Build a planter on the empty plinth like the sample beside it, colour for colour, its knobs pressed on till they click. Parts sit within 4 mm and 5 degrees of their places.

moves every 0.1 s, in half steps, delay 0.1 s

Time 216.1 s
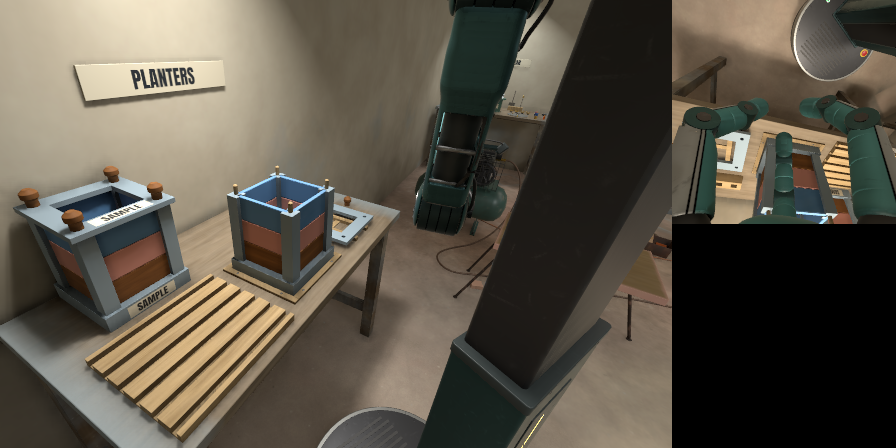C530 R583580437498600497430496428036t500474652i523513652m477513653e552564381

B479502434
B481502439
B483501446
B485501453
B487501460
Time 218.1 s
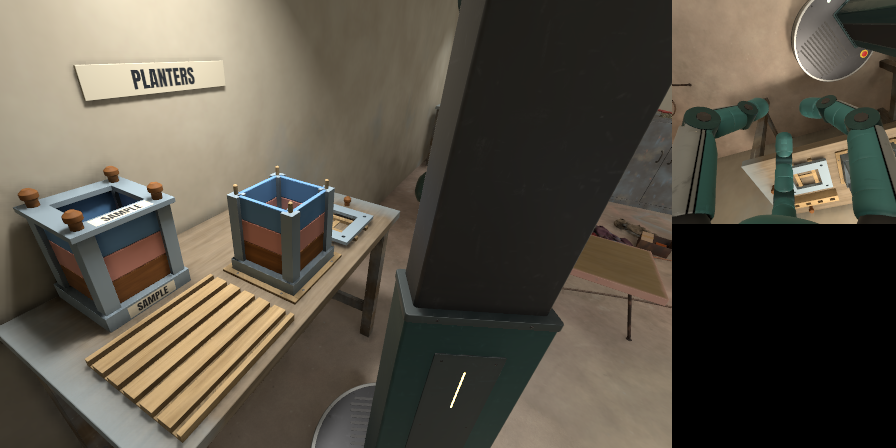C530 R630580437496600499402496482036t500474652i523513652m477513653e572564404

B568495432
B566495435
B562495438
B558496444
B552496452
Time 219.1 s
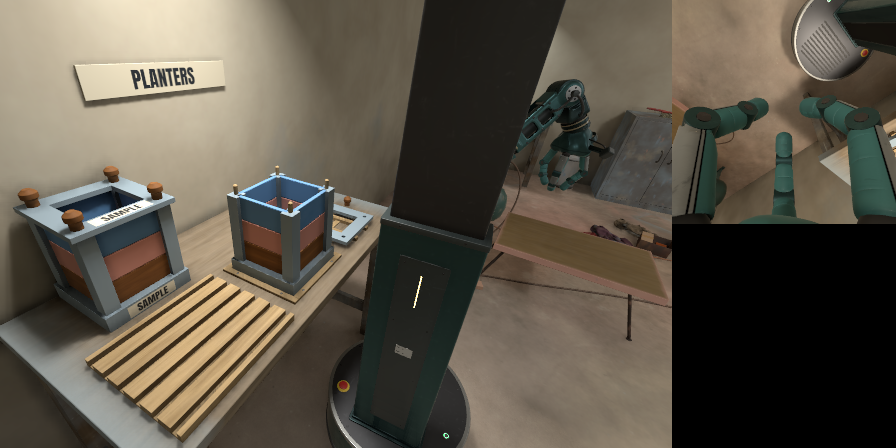C530 R662580461496600500403496522036t500474652i523513652m477513653e596564454

B502498503
B502499511
B506499521
B510499533
B513499545
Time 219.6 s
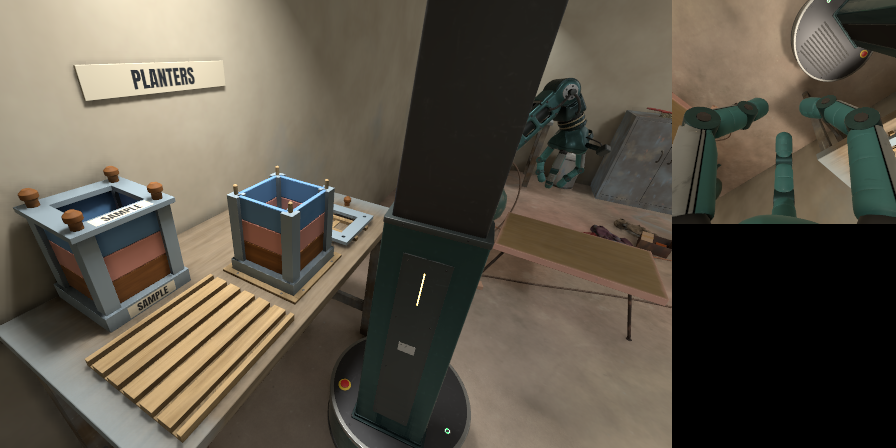C530 R661580466496600500402496517036t500474652i523513652m477513653e597564458

R501502507 B515499556
B516500565
B518500573
B520500578
B522501583
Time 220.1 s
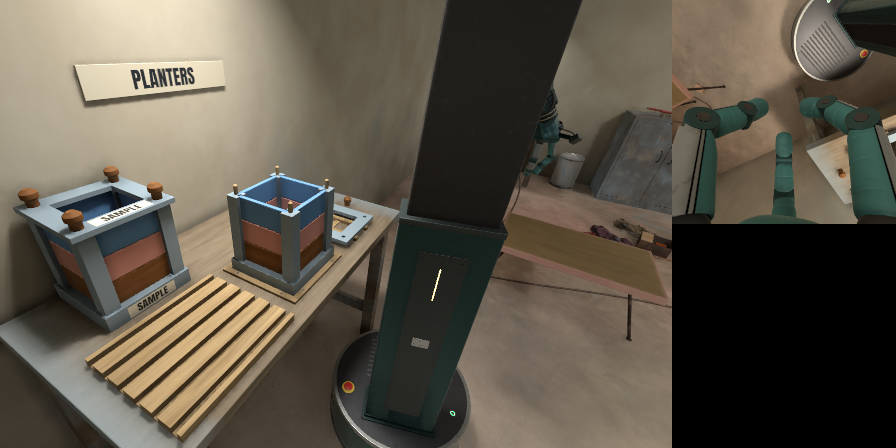C530 R656580492496600499400496496036t500474652i523513652m477513653e595564469

R500500504 B522501588
B522501589
B522501588
B522501586
B521501583
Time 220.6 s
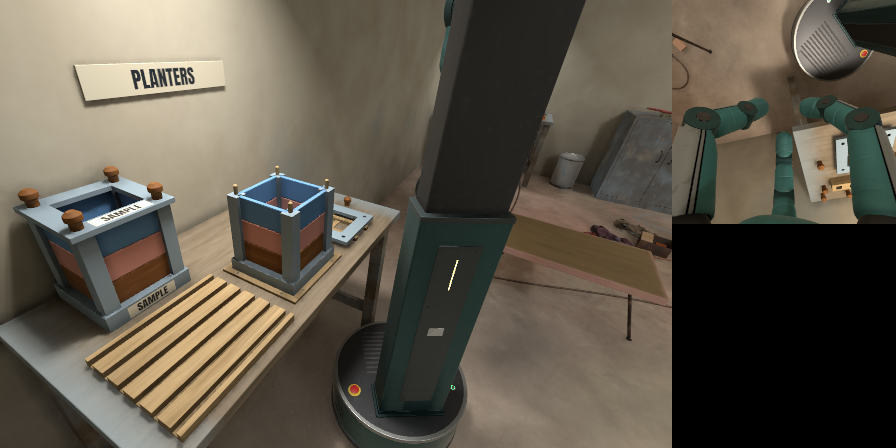C530 R640580524497600498406496467036t500474652i523513652m477513653e589564484

B520501579
B518501571
B516501563
B514501554
B512501543
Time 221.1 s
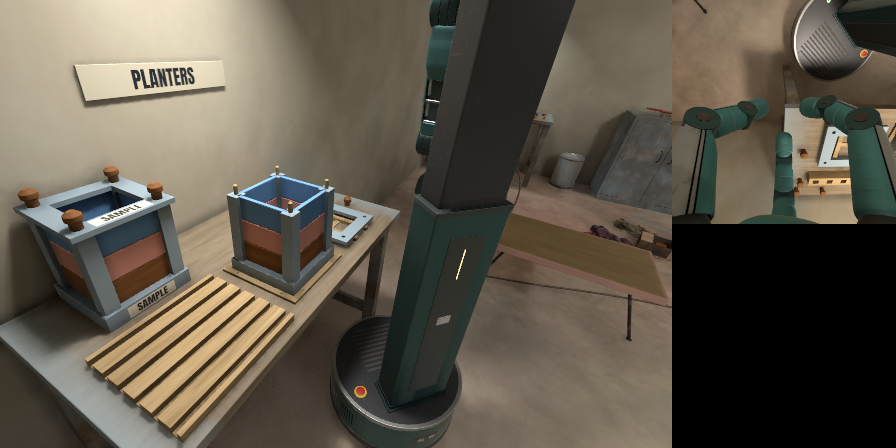C530 R620580546497600497417496445036t500474652i523513652m477513653e580564495

R502500496 B509500531
B505500519
B502500508
hold
hold
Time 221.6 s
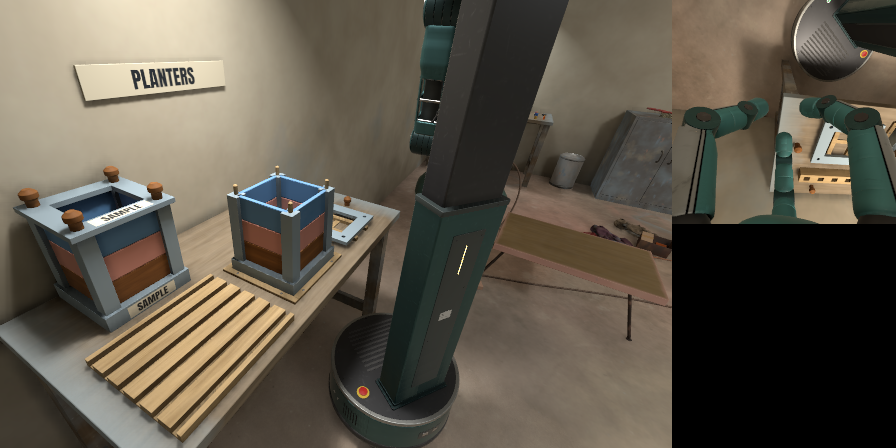C530 R612580552498600497422496438036t500474652i523513652m477513653e576564498

hold
hold
hold
hold
hold
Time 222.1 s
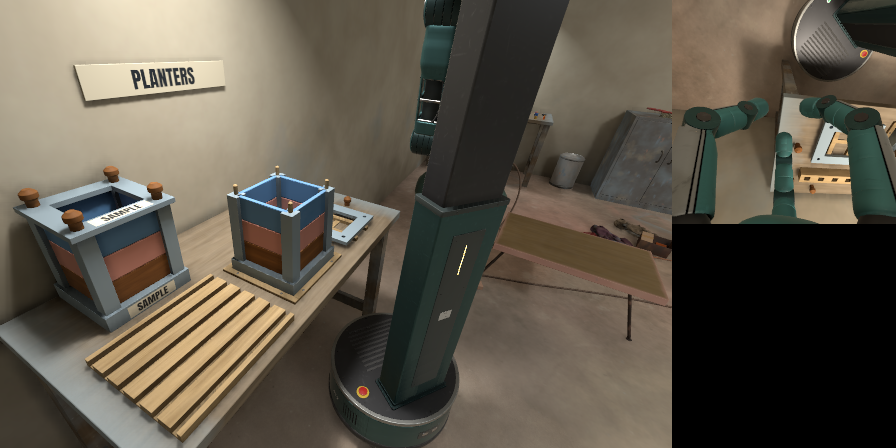C530 R612580551498600497421496438036t500474652i523513652m477513653e576564498

E501500
E515500
E541500
E574500
E605500
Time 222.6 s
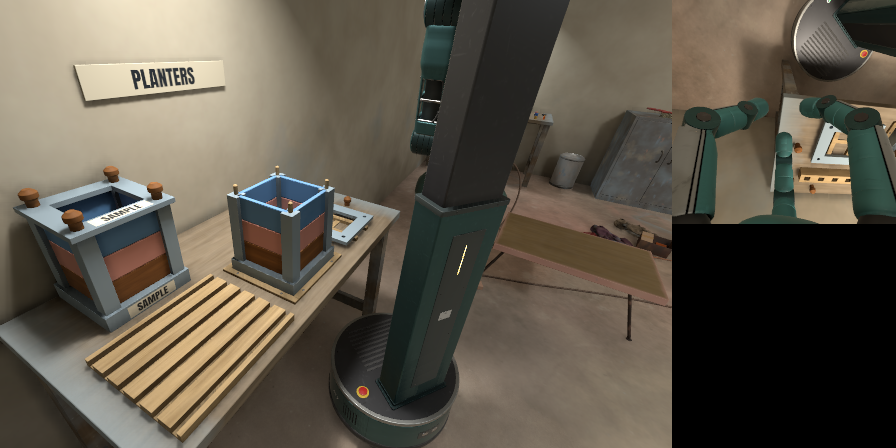C530 R613580551498600497421496438036t500474652i523513652m477513653e576564498

E629500
E643500
E647500
E638500
E618500
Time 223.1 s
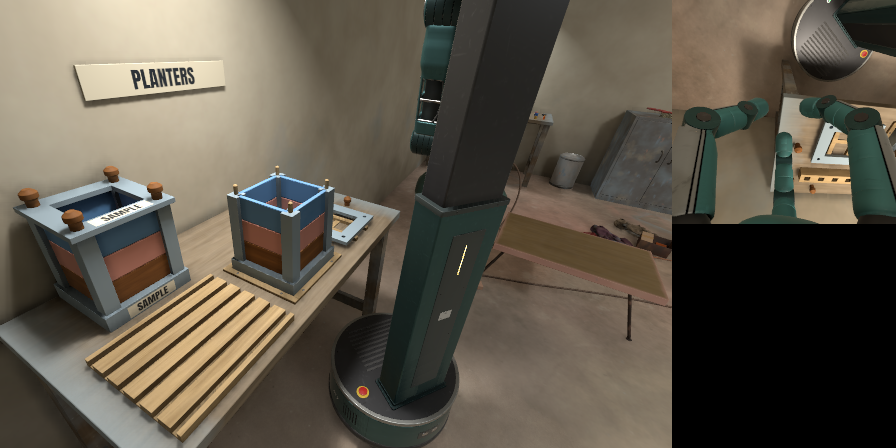C530 R613580551498600497421496438036t500474652i523513652m477513653e576564498

E589500
E554500
hold
hold
hold
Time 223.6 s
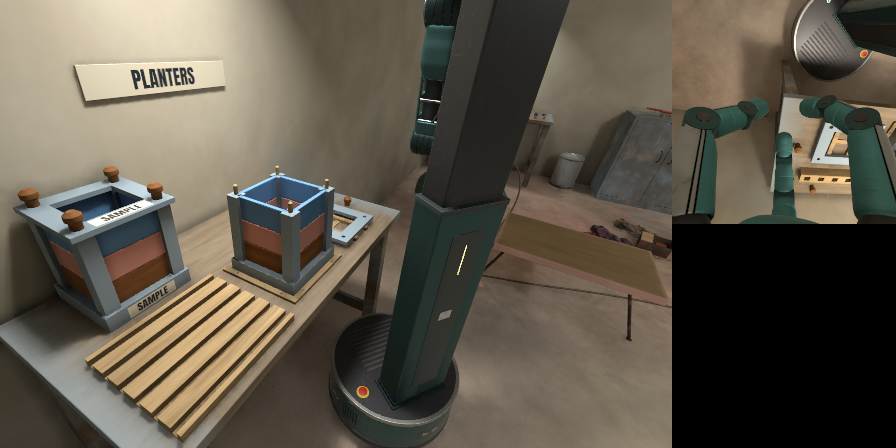C530 R613580551498600497421496438036t500474652i523513652m477513653e576564498

hold
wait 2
R483510498498492501500t500498500i502501500m498501500
R462522496496484499500t500492500i507504500m494504500
R439534495496476499500t500487500i512507500m489506500
R422544493494468500500t500483500i515509500m486508500
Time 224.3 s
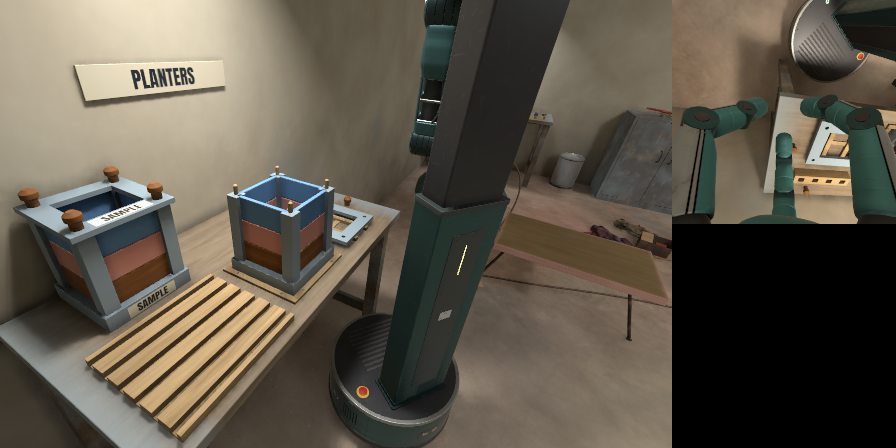C530 R609582551498600495425495434041t500471652i525514652m475514653e574565495

R409554491494460500500t500482500i516509500m484509500
R398560489494456500500t500482500i516509500m483510500
R393560486494454502500t500482500i516509500m483510499
R394560482495452503500t500485500i514508500m486508499
R394560480497452505500
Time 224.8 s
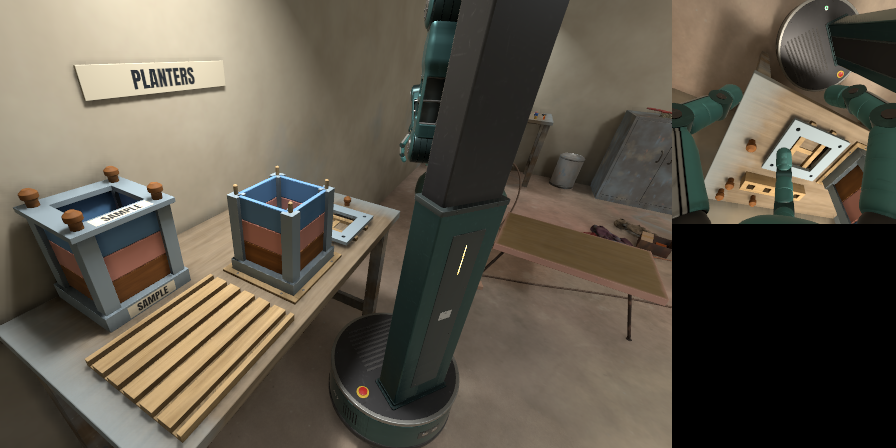C530 R583597548502599488455491411093t500444653i547527653m453527653e569565479

R393558478498450507500i505503500m495503500
R393556476500448508500
R392556472500448508500
R392556468502448508500
R393554464503448510500
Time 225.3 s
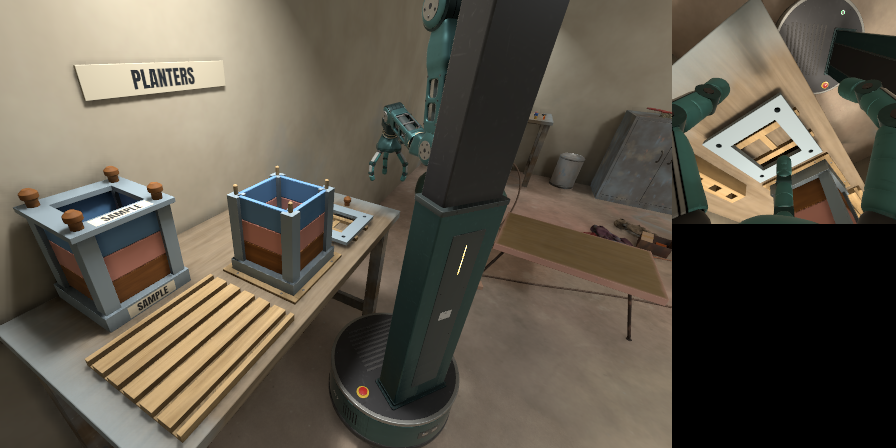C530 R554613541505599488502488401114t500435653i556532653m443533653e578563471

R392552460504448509500
R394550457507448511500
R398550456507448511500
R404552455508450508500
R417550460508456508500
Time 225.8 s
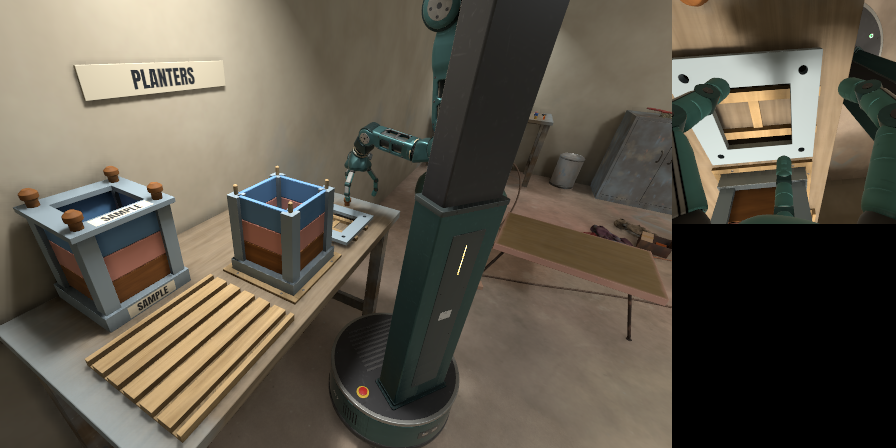C530 R526627530503600495550494414114t500435653i556532653m443533653e584563477

R434548470506466507500
R460544481503480503500
R482538494501492504500
R496522499
hold
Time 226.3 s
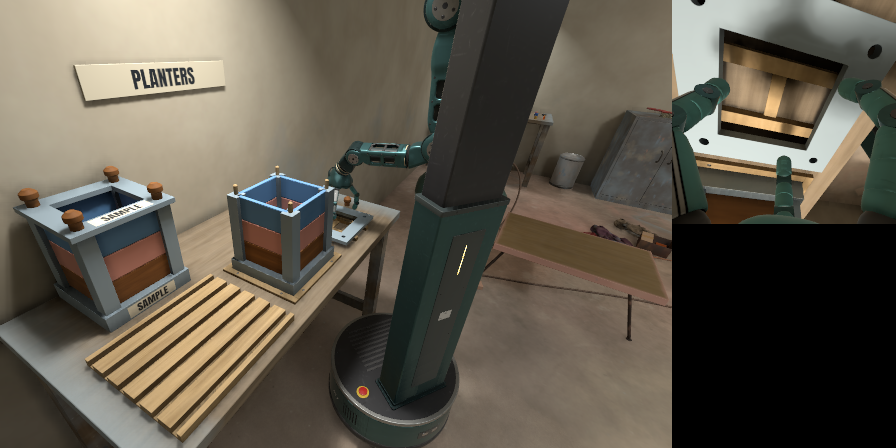C530 R511640523501600500572500430114t500435653i556532653m443533653e581564483

R500500500
hold
R500504500
R498518501
R498532501
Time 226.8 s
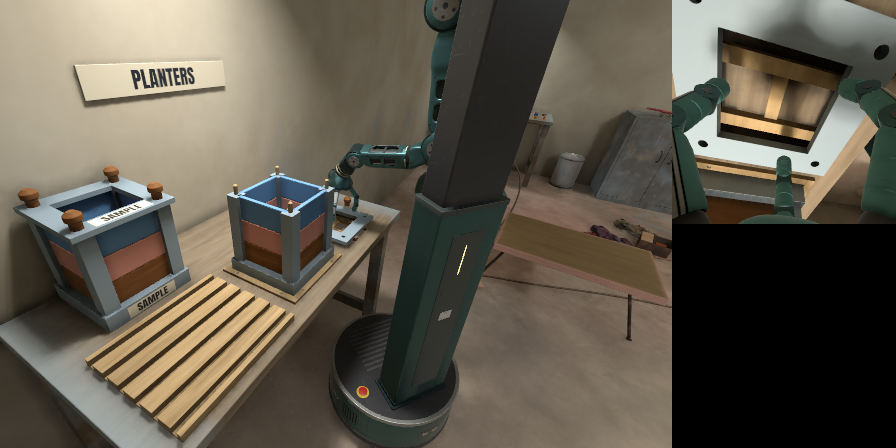C530 R511641523500600500571500430114t500435653i556532653m443533653e581564483

R500536500
R500534500
R500526500
R500516500
hold
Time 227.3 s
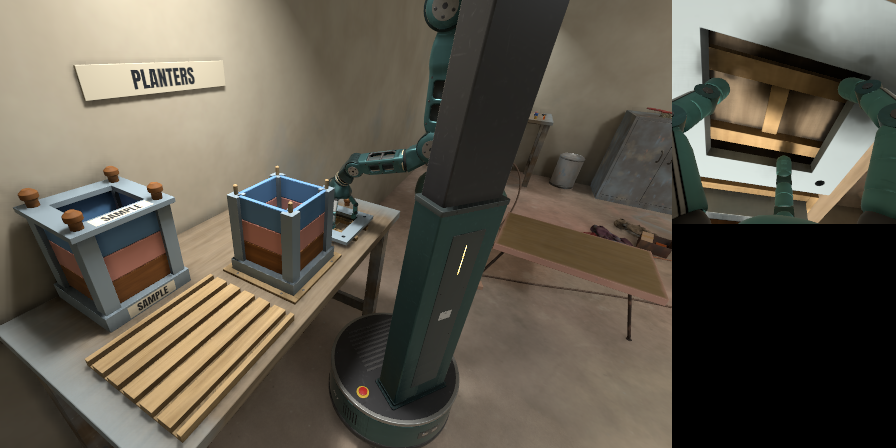C530 R511650523500600500571500430114t500435653i556532653m443533653e578565485

hold
hold
R500502500t500495500i505503500m496502500
R500504500t500489500i509505500m491505500
Rt500488500i512507500m488507500
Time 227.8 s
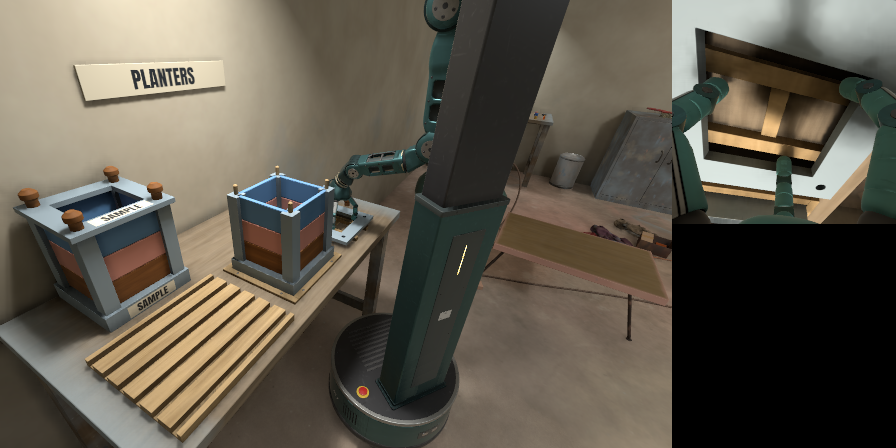C530 R511651523500600500571500430119t500433653i559534653m442534653e577565485

Rt500489500
Rt500491499i507504499m493504499
Rt500490498i508505498m492505498
Rt500489497i510506497m491505497
Rt500488496i512507496m490506497
Rt500487496i513508496m488507497
Rt500486495i515509495m487507496
Rt500484494i516509494m486508495
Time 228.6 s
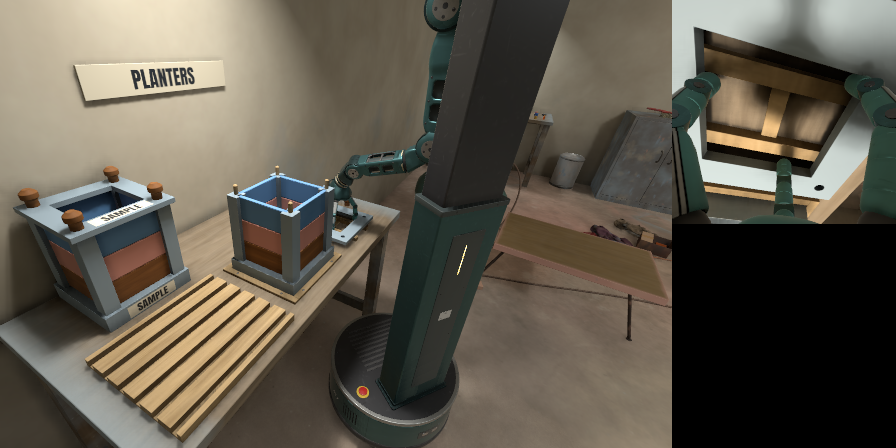C530 R511651523500600500571500430130t500426654i562536655m436537655e577565485

R500498500t500483494i518510493m485509493
R500482500i519511492m484509493
R500458500i521512491m483510492
R497428495498500501500i522513491m482510492
R495408487496500501500i524514490m481511492
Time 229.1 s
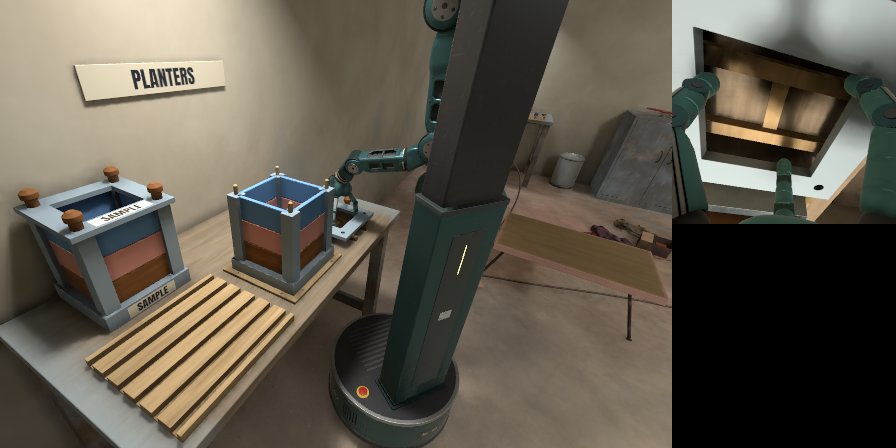C530 R511645523500600500571500430130t500426653i562536655m436537655e579565484

R491392482495500503500i525514489m480512491
R488382478493502504500i526515487m479512490
R486378477490502503500i528516486m478513489
R485378473488502503500i529517485m477513488
R482378470489502505500i530517484m476514488
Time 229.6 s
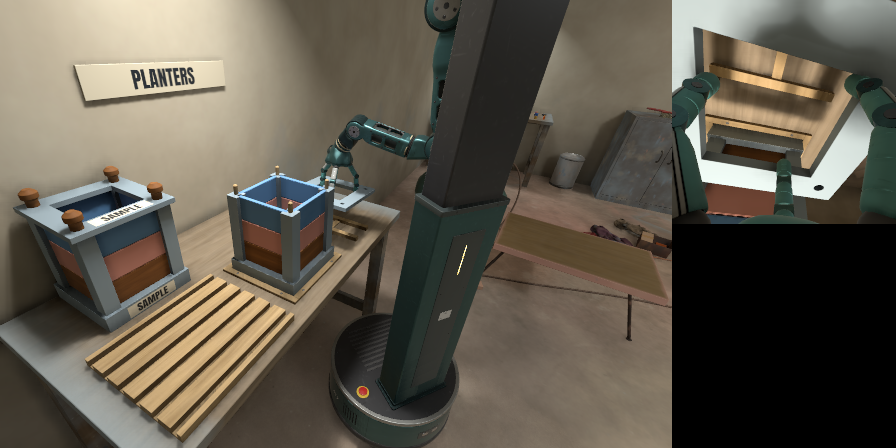C530 R508614517498600493570497429130t500426653i562536655m436537654e583564483

R478380464489502505500i532518484m475515488
R471388452491502504500i533519482m474515487
R464398439495504503500i534520482m473516487
R451422422504504499500i535520480m471516486
R438446405509502496500i537521479m470517485
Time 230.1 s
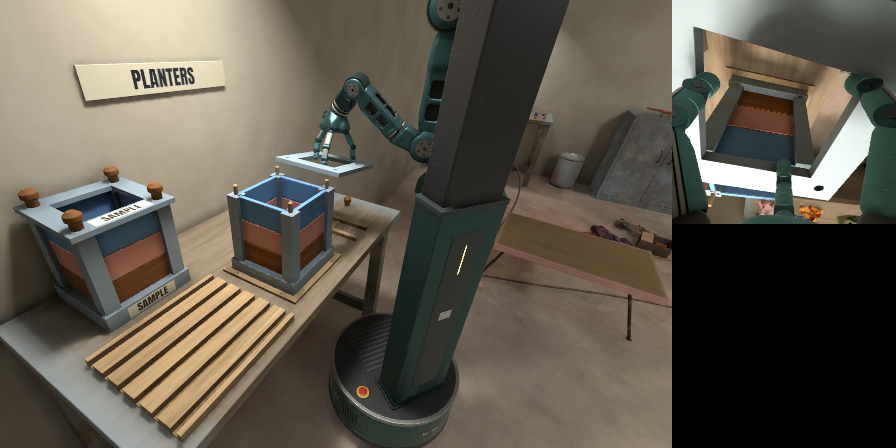C530 R501585504493599488568495427130t500426653i562536655m436537654e572565488

R431466394511500493500i538522478m469518484
R429478393511500493500i539522476
R431486392509498496500i540523475m468519482
R433490395507494496500t500483494i541524474m467519481
R440496404504494499500i542524474m466520480
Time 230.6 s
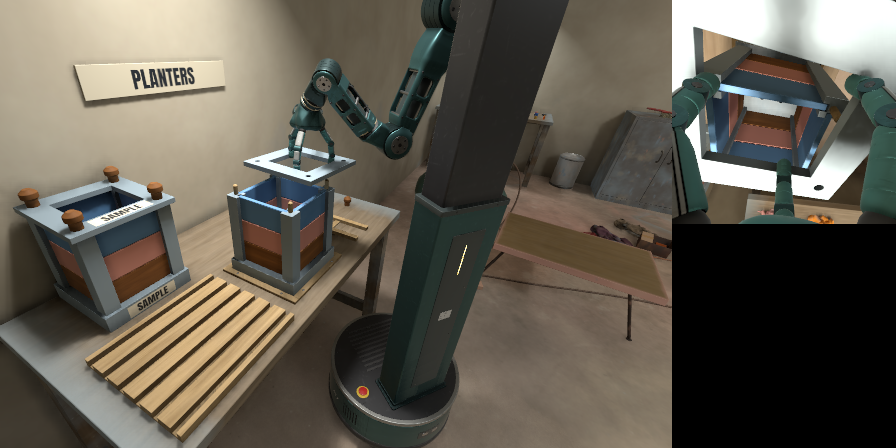C530 R482578475499600499568499427130t500426653i562536654m436537655e546561481

R448504419500494500500i542524473m465520479
R465518443m464521478
R479524468501496502500m463521478
R493516489t500483495m463522477
R500504500m462522476
